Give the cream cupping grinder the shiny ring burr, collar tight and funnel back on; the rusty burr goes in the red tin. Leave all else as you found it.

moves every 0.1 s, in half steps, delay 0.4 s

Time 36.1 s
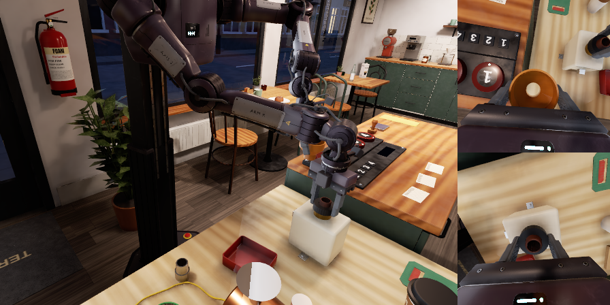C526 R570614400500600500568500427058e484544427 L577598459529592474434500425084e564493540

R494494501498392499500e516474470
R494494501498394499500
R493494503500394500500
R493494503500392500500
R492494502500392500500
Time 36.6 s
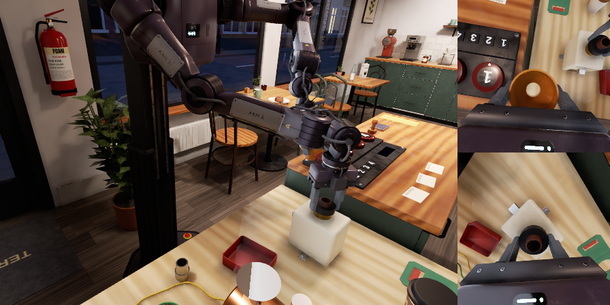C526 R571614400500600500597500523058e484543422 L577598459529592474434500425084e564493541

R493494500500392500500
R493494500500392500500
R493494500500392500500
R493494500500392500500
R491494499500394500500
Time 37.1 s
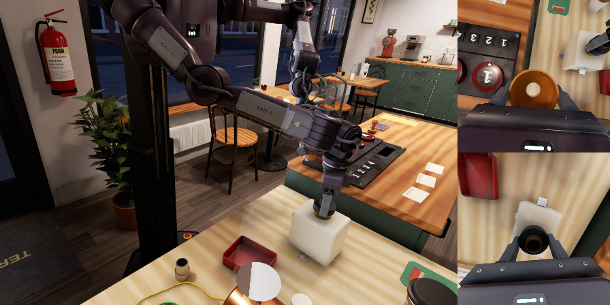C526 R571614400500600500530500595058e488535415 L577598459529592474434500425084e564492541

R491494499500394500500
R492492498500392500500e511482502
R492492498500392500500e503496502
R492492498500394500500e506492501
R494492499500392500500e508488502
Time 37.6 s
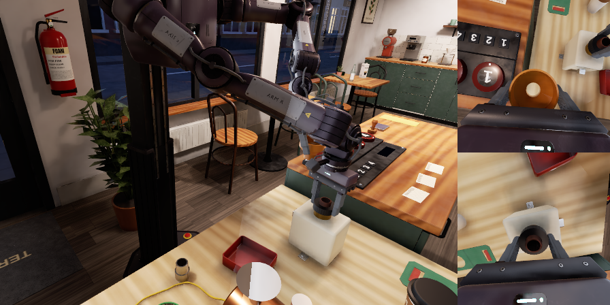C526 R571614401500600500433500574058e493526413 L577598459529592474434500425084e564493541

R494492499500392500500e505492503
R494492499500392500500e508488502
R495492497500392500500e508488502
R494492499500392500500e506492501
R496494500498392499500e506490501
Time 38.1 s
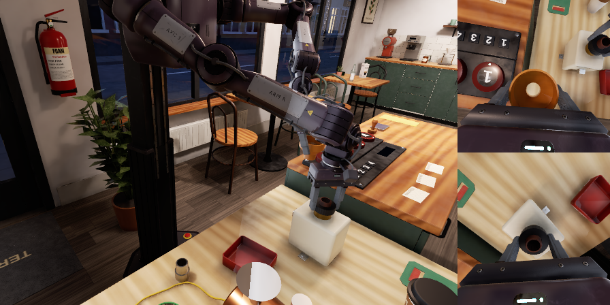C526 R571614401500600500402500479058e493526412 L577598459529592474434500425084e564493541

R496496500500392500500e505492503
R494496501500400500500
R492498502501438498500
hold
R493496503500498500500
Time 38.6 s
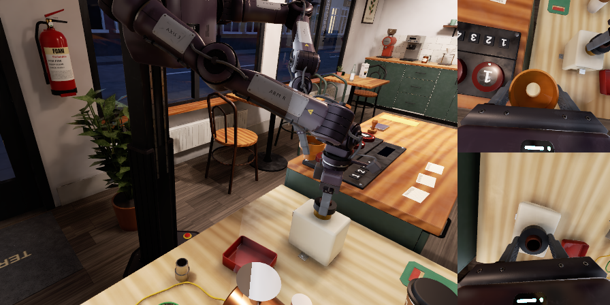C526 R571613400500600500469500405058e494525412 L577598459529592474434500425084e564493540

hold
hold
R493496500
hold
R492496502
